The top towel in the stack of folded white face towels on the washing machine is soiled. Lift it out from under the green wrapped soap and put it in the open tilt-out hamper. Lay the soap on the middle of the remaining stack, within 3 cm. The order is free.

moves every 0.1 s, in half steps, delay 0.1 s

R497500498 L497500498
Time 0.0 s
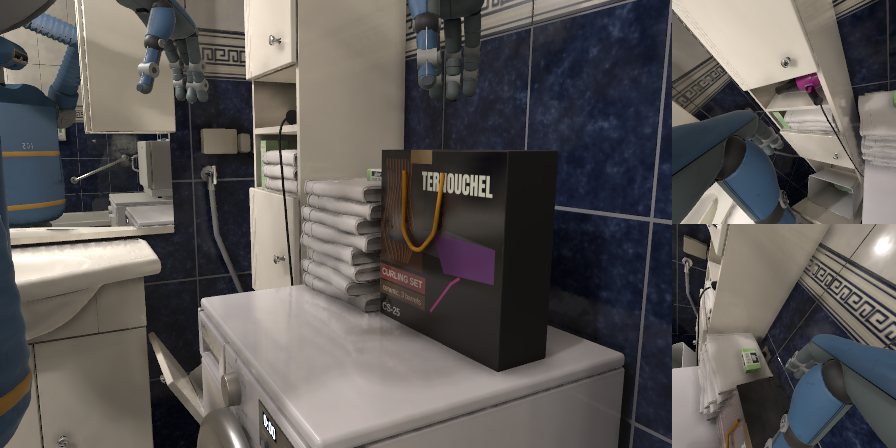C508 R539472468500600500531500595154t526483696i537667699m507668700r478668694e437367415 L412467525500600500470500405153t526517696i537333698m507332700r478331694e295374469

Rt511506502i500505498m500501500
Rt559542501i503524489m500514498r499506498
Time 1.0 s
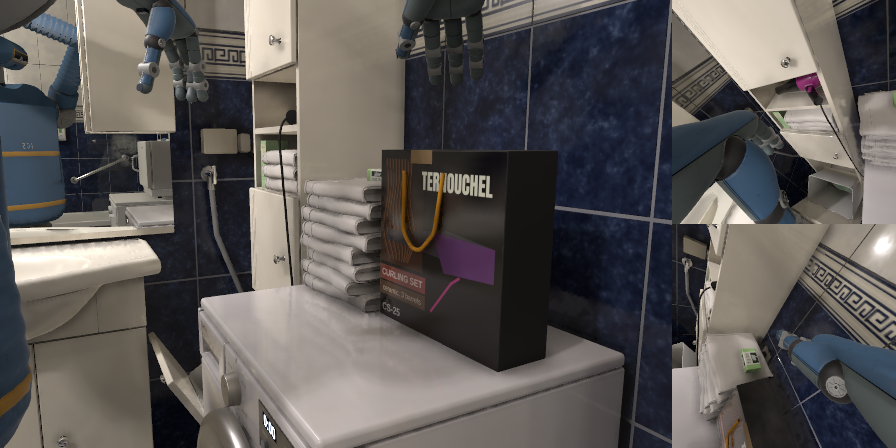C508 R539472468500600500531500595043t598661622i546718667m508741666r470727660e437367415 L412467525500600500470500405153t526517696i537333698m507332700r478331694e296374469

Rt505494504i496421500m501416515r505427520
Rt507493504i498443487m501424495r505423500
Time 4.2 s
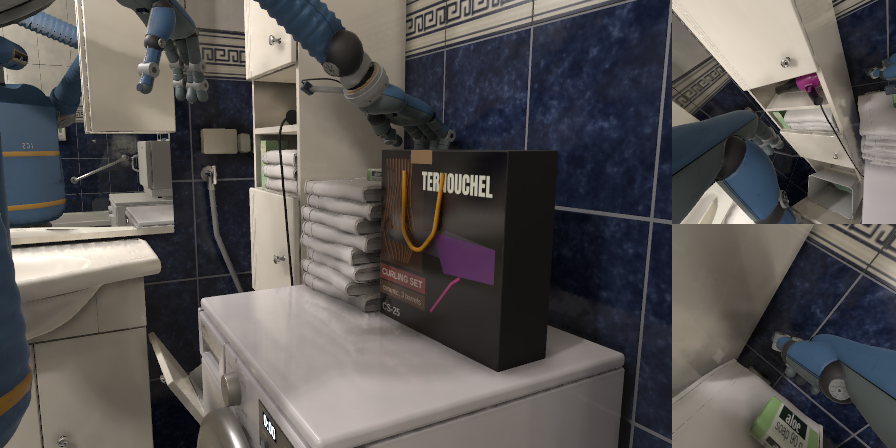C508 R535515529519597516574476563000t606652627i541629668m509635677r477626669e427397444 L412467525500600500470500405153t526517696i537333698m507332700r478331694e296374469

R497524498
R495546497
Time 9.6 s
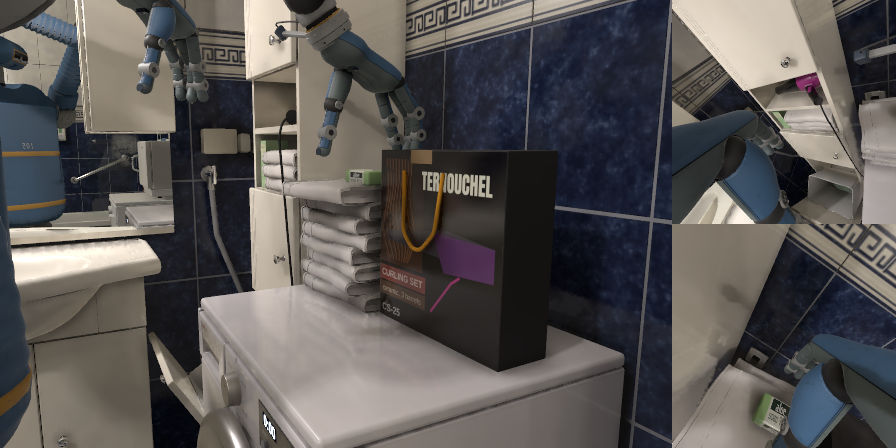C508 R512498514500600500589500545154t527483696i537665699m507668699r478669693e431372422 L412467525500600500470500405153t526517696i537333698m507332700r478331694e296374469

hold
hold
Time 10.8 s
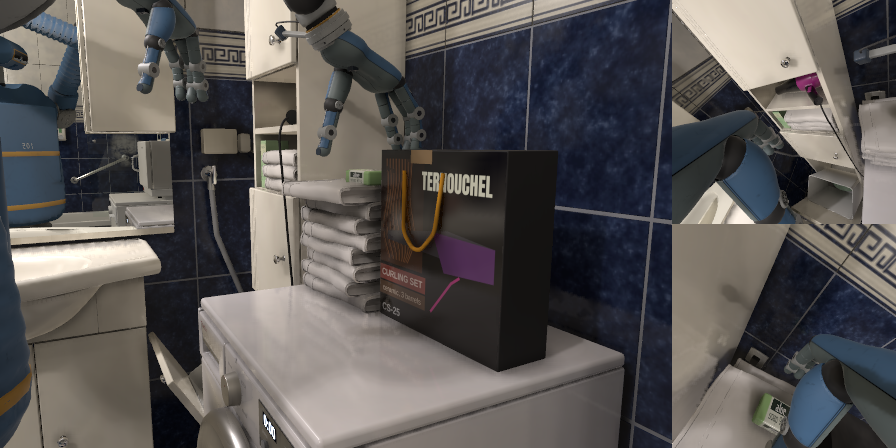C508 R512498514500600500589500545154t527483696i537665699m507668699r478669693e431372422 L412467525500600500470500405153t526517696i537333698m507332700r478331694e296374469

hold
hold
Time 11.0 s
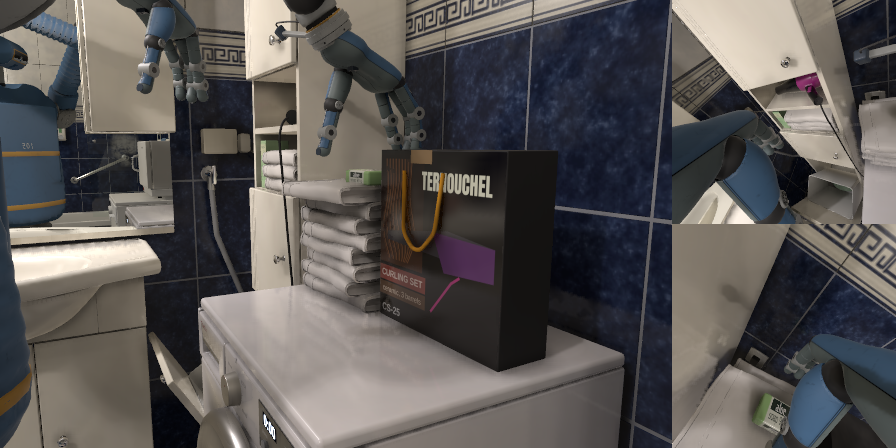C508 R513498514500600500589500545154t527483696i537665699m507668699r478669693e431372422 L412467525500600500470500405153t526517696i537333698m507332700r478331694e296374469

hold
hold
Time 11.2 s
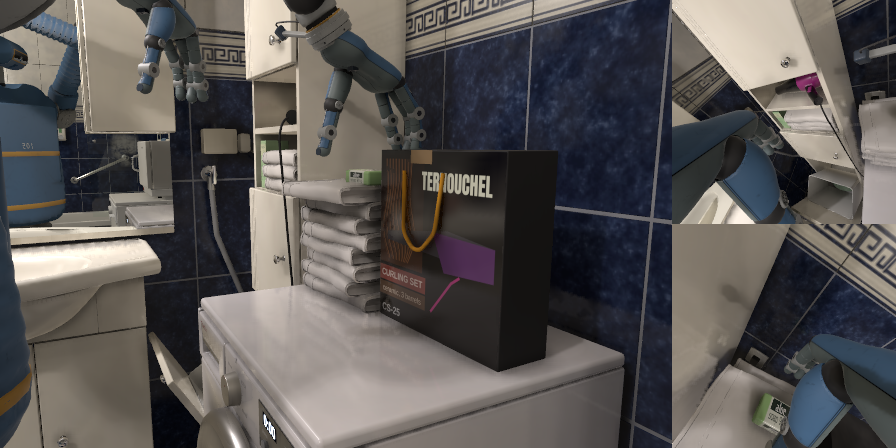C508 R512498514500600500589500545154t527483696i537665699m507668699r478669693e431372422 L412467525500600500470500405153t526517696i537333698m507332700r478331694e296374469

hold
hold
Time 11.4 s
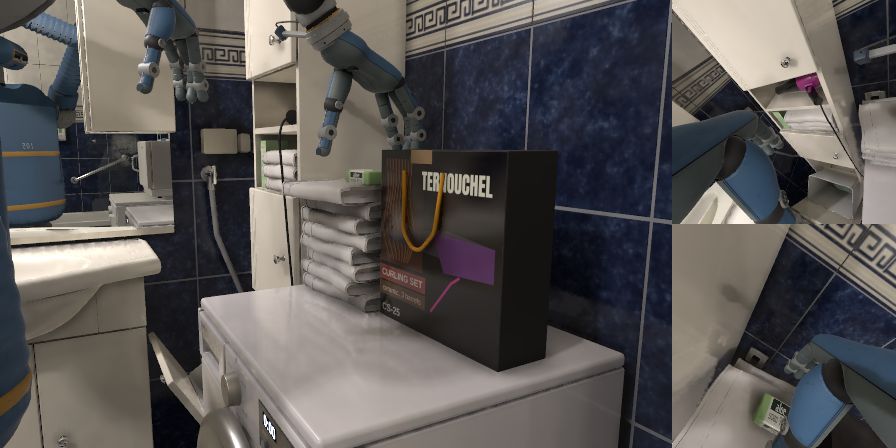C508 R513498514500600500589500545154t527483696i537665699m507668699r478669693e431372422 L412467525500600500470500405153t526517696i537333698m507332700r478331694e296374469

hold
hold
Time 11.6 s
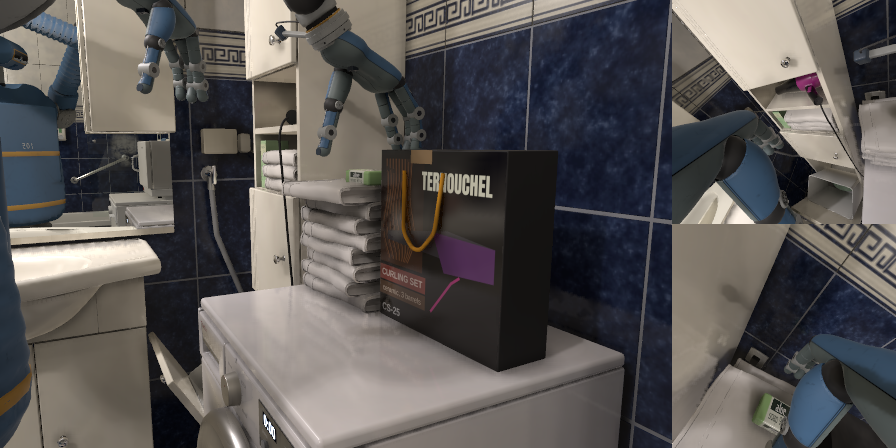C508 R512498514500600500589500545154t527483696i537665699m507668699r478669693e431372422 L412467525500600500470500405153t526517696i537333698m507332700r478331694e296374469

hold
hold
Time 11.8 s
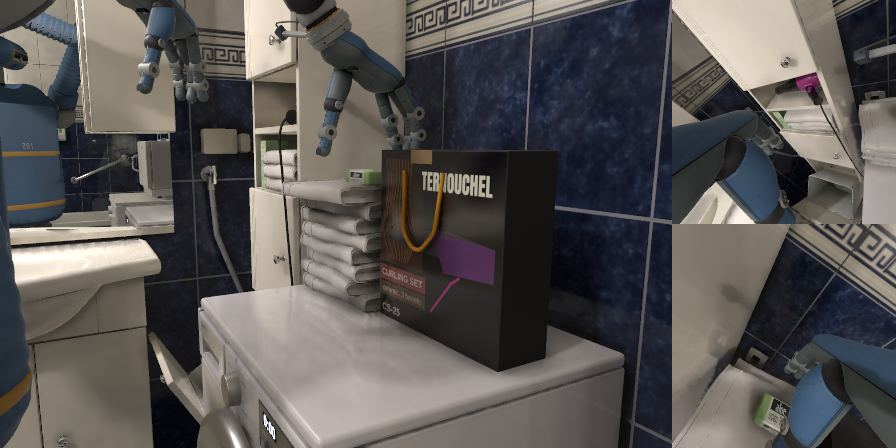C508 R513498514500600500589500545154t527483696i537665699m507668699r478669693e431372422 L412467525500600500470500405153t526517696i537333698m507332700r478331694e296374469

hold
hold
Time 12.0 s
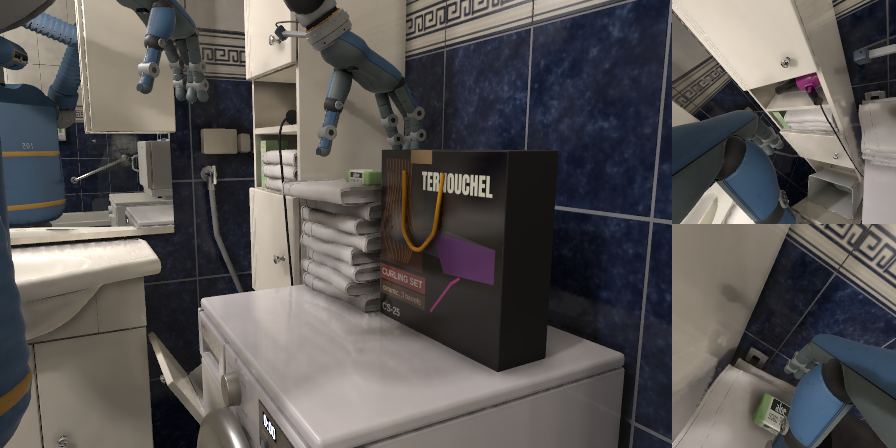C508 R513498514500600500589500545154t527483696i537665699m507668699r478669693e431372422 L412467525500600500470500405153t526517696i537333698m507332700r478331694e296374469

hold
hold
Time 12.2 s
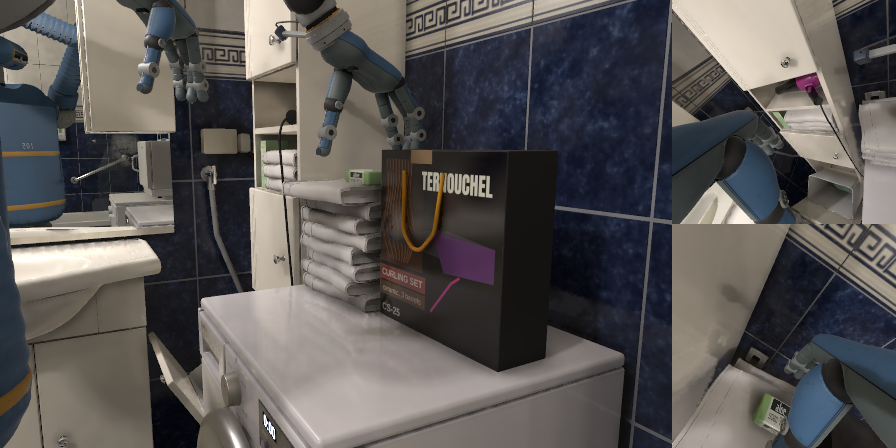C508 R512498514500600500589500545154t527483696i537665699m507668699r478669693e431372422 L412467525500600500470500405153t526517696i537333698m507332700r478331694e296374469

hold
hold
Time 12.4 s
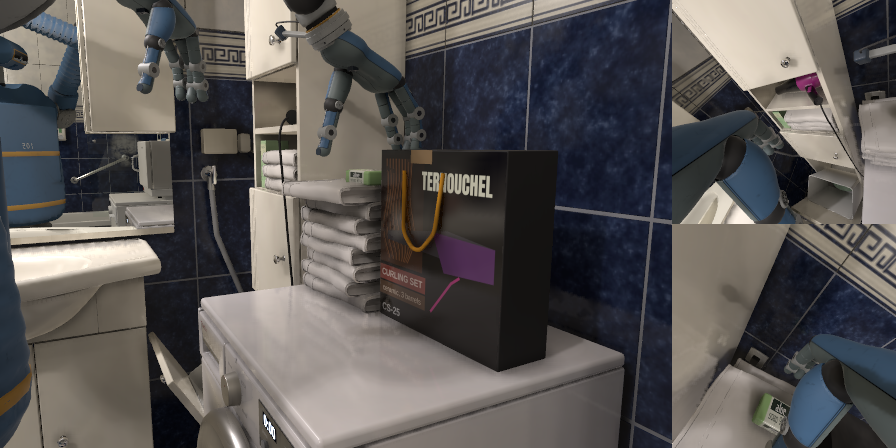C508 R513498514500600500589500545154t527483696i537665699m507668699r478669693e431372422 L412467525500600500470500405153t526517696i537333698m507332700r478331694e296374469

hold
hold
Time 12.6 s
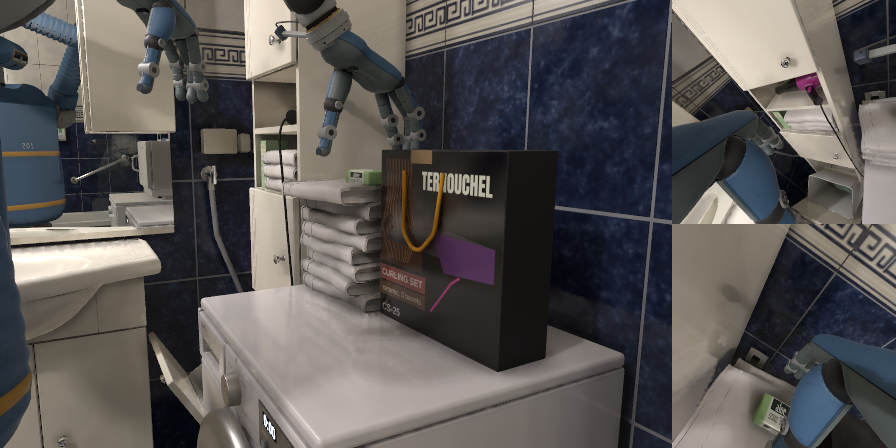C508 R512498514500600500589500545154t527483696i537665699m507668699r478669693e431372422 L412467525500600500470500405153t526517696i537333698m507332700r478331694e296374469

hold
hold
